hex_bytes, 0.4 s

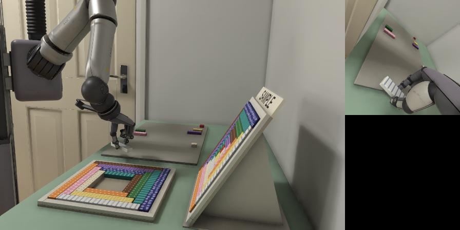R -148 252 798, -2 100 5, 67 -2 74, 7, tips 13 25 105, 14 52 106, 5 37 55, -8 34 49. Base. Camera 302, 1 19 98, 100 -3 0

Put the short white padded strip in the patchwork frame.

61A6497DD7CE835BA4FFF80080080080080080080180D7ED80080D7EC800800800
